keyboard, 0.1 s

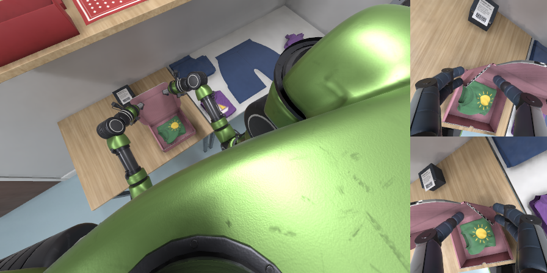R -179 665 479, -36 86 36, 92 26 29, 53, tips 0 -35 146, 12 33 147, -12 36 147. L -365 664 350, -21 86 46, 59 -26 76, 52, tips 0 35 146, 12 -33 147, -12 -36 147. Base. Camera 1709, 0 95 31, 100 0 0

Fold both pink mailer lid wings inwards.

R> z3 L> z2 middle 0 2 0
